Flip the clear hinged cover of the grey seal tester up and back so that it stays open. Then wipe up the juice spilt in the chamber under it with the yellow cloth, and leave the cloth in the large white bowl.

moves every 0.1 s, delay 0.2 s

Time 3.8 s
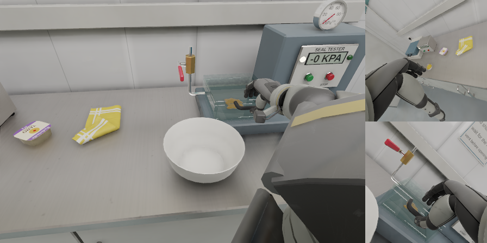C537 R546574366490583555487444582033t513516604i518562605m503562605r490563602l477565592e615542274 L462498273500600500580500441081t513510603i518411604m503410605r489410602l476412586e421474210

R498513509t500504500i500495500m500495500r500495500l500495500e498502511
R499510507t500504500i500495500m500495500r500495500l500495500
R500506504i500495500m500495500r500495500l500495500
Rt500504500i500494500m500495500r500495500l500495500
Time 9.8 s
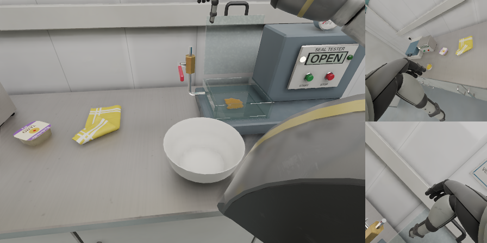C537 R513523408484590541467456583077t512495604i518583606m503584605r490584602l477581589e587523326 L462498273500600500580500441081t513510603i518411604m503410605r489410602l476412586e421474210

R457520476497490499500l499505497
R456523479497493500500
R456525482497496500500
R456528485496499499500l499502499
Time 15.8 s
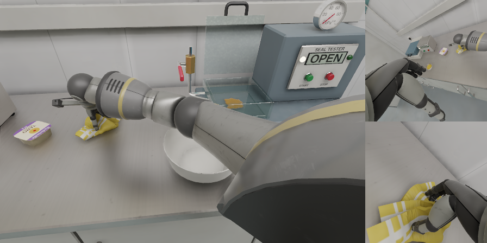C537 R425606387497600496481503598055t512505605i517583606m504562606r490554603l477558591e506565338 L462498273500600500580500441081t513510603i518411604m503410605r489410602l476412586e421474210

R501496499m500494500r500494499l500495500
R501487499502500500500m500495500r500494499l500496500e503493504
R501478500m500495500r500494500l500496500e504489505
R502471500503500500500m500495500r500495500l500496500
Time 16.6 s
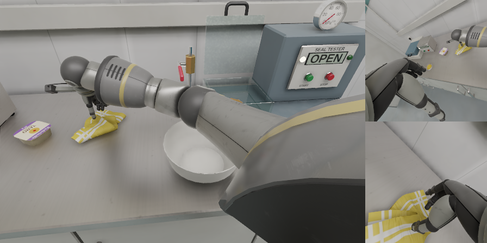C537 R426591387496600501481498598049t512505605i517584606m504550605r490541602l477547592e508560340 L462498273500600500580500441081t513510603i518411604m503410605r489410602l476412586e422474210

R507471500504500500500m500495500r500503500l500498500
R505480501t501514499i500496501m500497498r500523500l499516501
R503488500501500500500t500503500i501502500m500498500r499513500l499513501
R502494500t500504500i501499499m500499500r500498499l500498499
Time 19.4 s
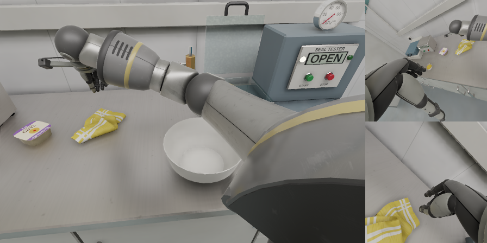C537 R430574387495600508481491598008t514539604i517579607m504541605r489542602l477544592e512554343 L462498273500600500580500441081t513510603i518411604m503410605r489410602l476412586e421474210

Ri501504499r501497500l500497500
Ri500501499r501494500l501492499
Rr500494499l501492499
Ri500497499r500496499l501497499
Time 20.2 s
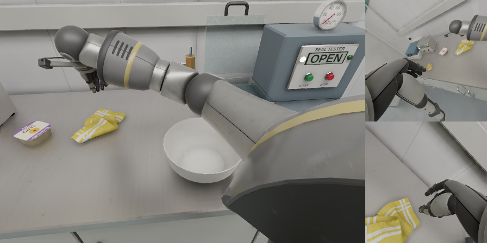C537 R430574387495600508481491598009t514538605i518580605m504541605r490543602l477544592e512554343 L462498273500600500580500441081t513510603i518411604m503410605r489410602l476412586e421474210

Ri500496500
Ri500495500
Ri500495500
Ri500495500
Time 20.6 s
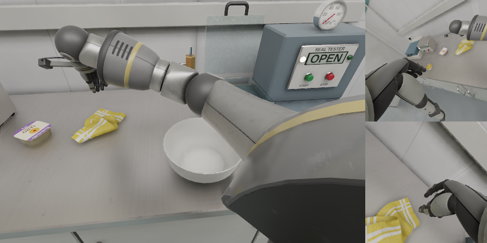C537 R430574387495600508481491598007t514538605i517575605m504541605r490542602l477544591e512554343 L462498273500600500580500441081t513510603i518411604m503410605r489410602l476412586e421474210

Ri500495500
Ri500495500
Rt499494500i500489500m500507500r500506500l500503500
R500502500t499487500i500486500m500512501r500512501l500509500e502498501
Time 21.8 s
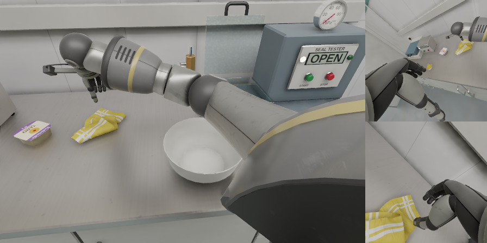C537 R431579387496600506478493597044t513511605i517568606m503568606r490565603l477569592e514555343 L462498273500600500580500441081t513510603i518411604m503410605r489410602l476412586e421474210

R501507499499498500500t500488500i500511500m500511500r500513499l500508497
R501507499t500489499i500508500m500511500r500510500l500508496
R501508499499499499500t500492498i500508498m500509499r500509500l499508496
R501507500499498499500r500507500l499506497
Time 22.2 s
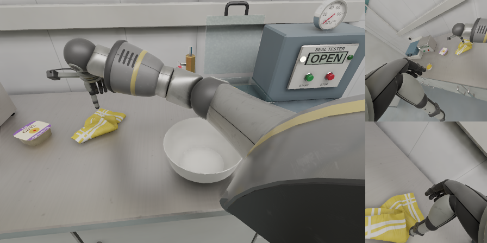C537 R431582386496600505475494597074t513496605i518583606m503582606r490582602l477581590e515556343 L462498273500600500580500441081t513510603i518411604m503410605r489410602l476412586e421474210

R501507500t500497499r500504500l499505497
R501507500499499499500m500501500
R501507499499498499500
R501507499
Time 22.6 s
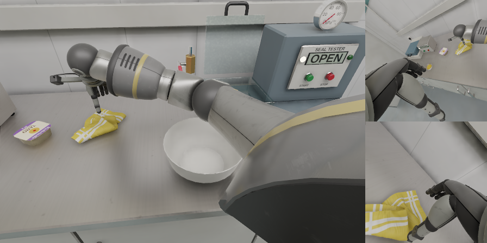C537 R432585386497600504473496596081t513490603i517586605m503589605r489590602l477587586e516558343 L462498273500600500580500441081t513510603i518411604m503410605r489410602l476412586e421474210

R502507499499499500500
R501507499499498499500
R501507499
R501507499499499500500
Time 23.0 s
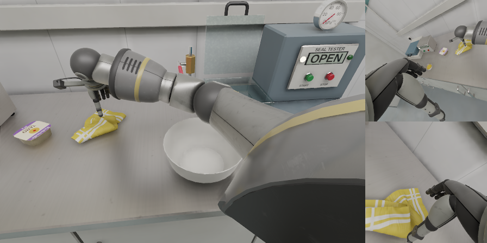C537 R432588386498600502470497595081t512489603i517586605m503590605r489590602l477586587e516559343 L462498273500600500580500441081t513510603i518411604m503410605r489410602l476412586e421474210

R501507499499498500500
R501507499499498499500
R501508499
R500508500499499499500
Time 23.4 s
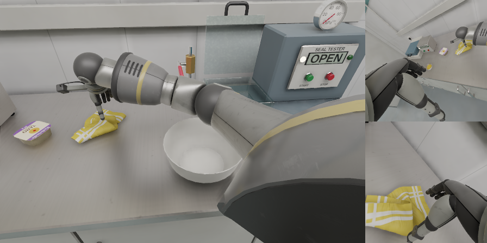C537 R433591385499600501468499595081t512489603i517586605m503590605r489590602l477586587e517560342 L462498273500600500580500441081t513510603i518411604m503410605r489410602l476412586e421474210

R501507500499498500500
hold
R501501500
hold
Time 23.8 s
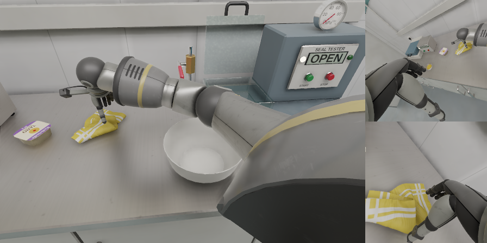C537 R433594385500600500466500594081t512489603i517586605m503589605r489590602l477586587e518561342 L462498273500600500580500441081t513510603i518411604m503410605r489410602l476412586e421474210

hold
R500507500
R500515500e500502499
R500519500e500504499
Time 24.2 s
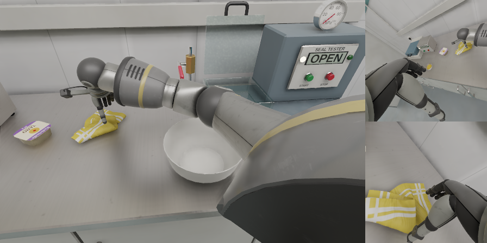C537 R433595385499600500466500594081t512489603i517586605m503590605r489590602l477586587e518562342 L462498273500600500580500441081t513510603i518411604m503410605r489410602l476412586e421474210

R500518500
R499517499
R500513500
R501508500
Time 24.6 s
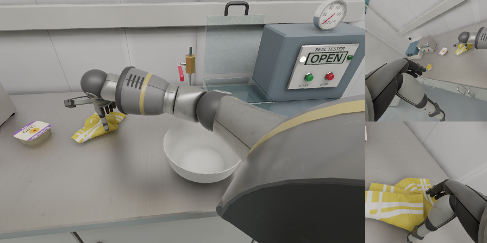C537 R433603385500600500465500594081t512489603i517586605m503589605r489590602l477586587e518564341 L462498273500600500580500441081t513510603i518411604m503410605r489410602l476412586e421474210

hold
hold
Rt500506501i500499500m500498500r500498500l500497501
Rt500510501i500496500m500495500r500495500l500495503
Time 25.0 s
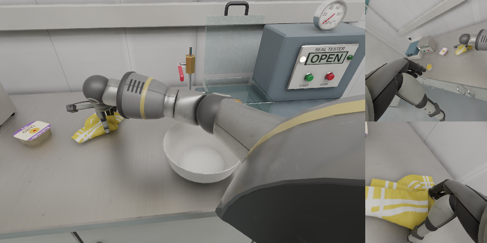C537 R433606385499600500465500594081t512489603i517586605m503590605r489590602l477586587e518565341 L462498273500600500580500441081t513510603i518411604m503410605r489410602l476412586e421474210

Rt500509501i500497500m500495500l500495503
Rt500507500i500500499m500495500r500496500l499495502
Rt500506500m500495500r500496500l500496502
Rt500506500m500495500r500496500l500495501
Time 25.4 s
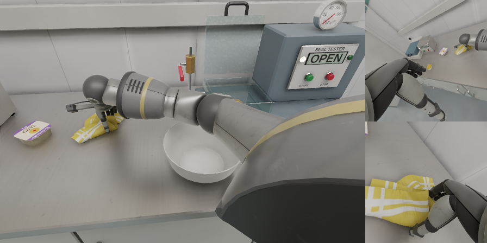C537 R433605385499600500466500594071t513498604i517580607m503585605r490585602l477580590e518565341 L462498273500600500580500441081t513510603i518411604m503410605r489410602l476412586e421474210

Rt500507500i500507498m500495500r500496500l500495500
Rt500506500m500495500r500496500l500495500
Rt500506500m500495500r500496500l499495500
Rt500505500m500495500r500496500l500495500
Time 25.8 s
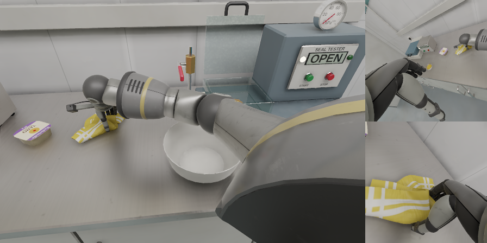C537 R433605385499600500466500594062t513506604i517581607m503579605r490581602l477572592e518565341 L462498273500600500580500441081t513510603i518411604m503410605r489410602l476412586e421474210

Rt500505500m500495500r500496500l500495500
Rt500504500m500495500r500496500l500495500
Rt500503500m500495500r500496500l500495500
Rt500503500m500495500r500495500l500495500
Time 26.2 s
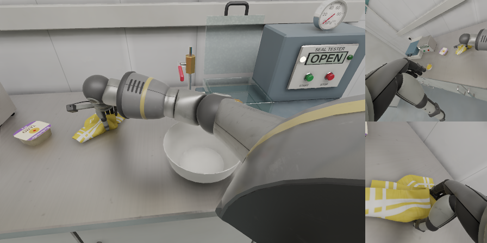C537 R433605385499600500466500594054t513512604i517584606m503572605r490575602l477565592e518565341 L462498273500600500580500441081t513510603i518411604m503410605r489410602l476412586e421474210

Rt500503500m500495500r500495500l500495500
Rt500503500m500495500r500495500l500495500
Rt500503500m500495500r500495500l500495500
Rt500503500m500495500r500495500l500495500
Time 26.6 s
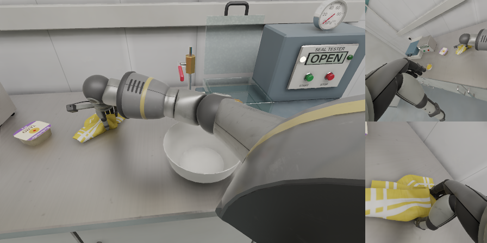C537 R433605385499600500466500594049t513515604i517584606m504567605r490570602l477560592e518565341 L462498273500600500580500441081t513510603i518411604m503410605r489410602l476412586e421474210

Rt500503500m500495500r500495500l500495500
Rt500503500m500495500r500495500l500495500
Rt500503500m500495500r500495500l500495500
Rt500503500m500495500r500495500l500495500
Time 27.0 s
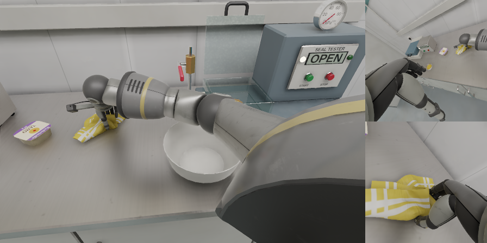C537 R433605385499600500466500594043t513517604i517585606m504562605r490564602l477553592e518565341 L462498273500600500580500441081t513510603i518411604m503410605r489410602l476412586e421474210

Rt500504500m500495500r500495500l500495500
Rm500495500r500495500l500495500
Rt500504500m500494500r500494500l500495500
Rt500504500m500494500r500494500l500495500
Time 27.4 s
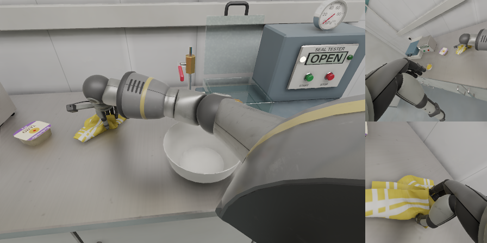C537 R433605385499600500466500594038t513520605i517585606m504557606r490558602l477547592e518565341 L462498273500600500580500441081t513510603i518411604m503410605r489410602l476412586e421474210

Rt500505500m500494499r500494500l500495500
Rt500505500m500493499r500494500
Rt500506499m500493499r500494500
Rt500507499m500493499r500494500
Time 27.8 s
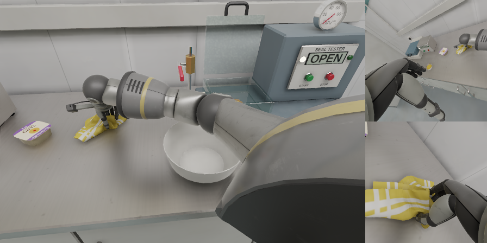C537 R433605385499600500466500594034t513522605i517585606m503552606r490551603l477541592e518565341 L462498273500600500580500441081t513510603i518411604m503410605r489410602l476412586e421474210

R500500500t500503499m500492499r500494499
Rt501510498i500498501m500496498r500513500l498511501
Rt502523492i500491502m501493496r500516499l500523500
Rt504535485i500484503m501490494
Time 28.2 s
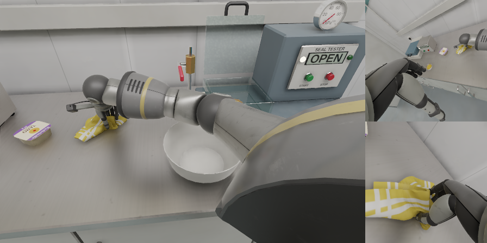C537 R433605385499600500465500594032t513522605i517585606m503549607r489547603l476542592e518565341 L462498273500600500580500441081t513510603i518411604m503410605r489410602l476412586e421474210

Rt504533484i500484502m501487494
hold
Rt502523487i500494500
Ri500496500
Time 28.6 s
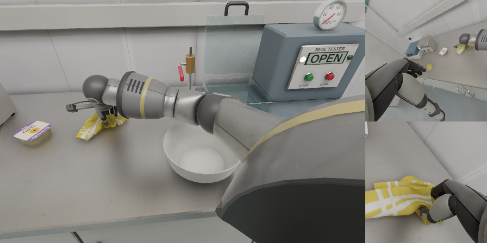C537 R433605385499600500465500594014t515536602i517570608m504554608r490561602l477562592e518565341 L462498273500600500580500441081t513510603i518411604m503410605r489410602l476412586e421474210

Rt502522487l500499500
hold
hold
hold
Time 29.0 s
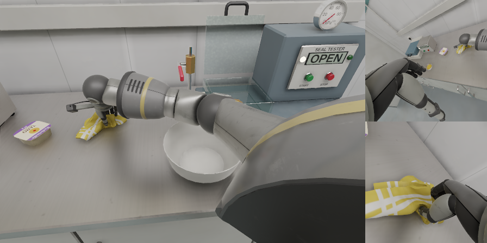C537 R433605385499600500465500594013t515536602i517569608m504554608r490561602l477562592e518565341 L462498273500600500580500441081t513510603i518411604m503410605r489410602l476412586e421474210

hold
hold
hold
hold
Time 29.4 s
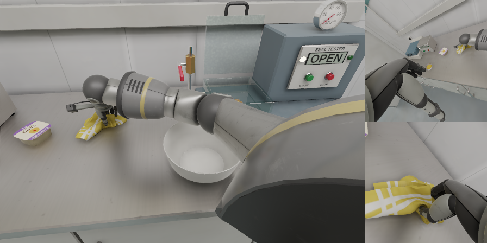C537 R433605385499600500465500594012t515536602i517569608m504554608r490561602l477562592e518565341 L462498273500600500580500441081t513510603i518411604m503410605r489410602l476412586e421474210

hold
hold
hold
hold
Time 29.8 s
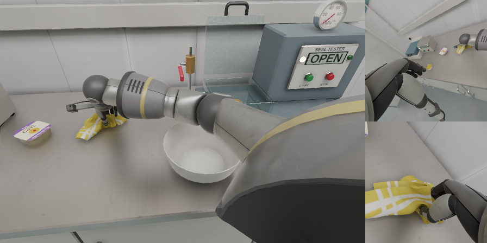C537 R433605385499600500465500594012t515536602i517569608m504554608r490561602l477562592e518565341 L462498273500600500580500441081t513510603i518411604m503410605r489410602l476412586e421474210

hold
hold
hold
hold
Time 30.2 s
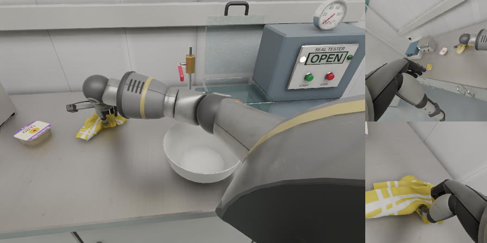C537 R433605385499600500465500594012t515537602i517569608m504554608r490561602l477562592e518565341 L462498273500600500580500441081t513510603i518411604m503410605r489410602l476412586e421474210

hold
hold
hold
hold
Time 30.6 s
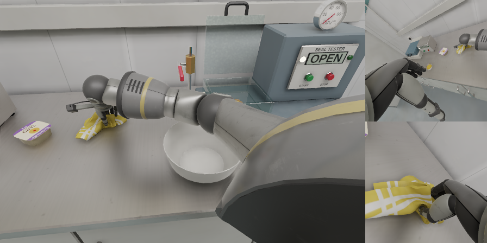C537 R433605385499600500465500594012t515537602i517569608m504554608r490561602l477562592e518565341 L462498273500600500580500441081t513510603i518411604m503410605r489410602l476412586e421474210

R500497500
R500493500
R500486500
R500480500m500482492
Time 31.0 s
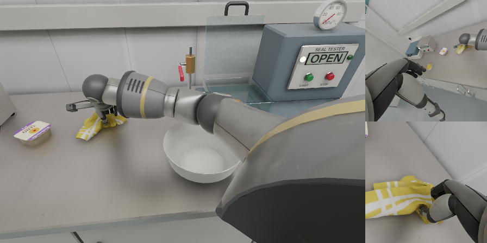C537 R433604385500600500465500594012t515537602i517568608m504554608r490561602l477562592e518565341 L462498273500600500580500441081t513510603i518411604m503410605r489410602l476412586e421474210

R502473500501500500500
R503468500502500500500
R506463500503500501500
R509462501503501501500e509484506
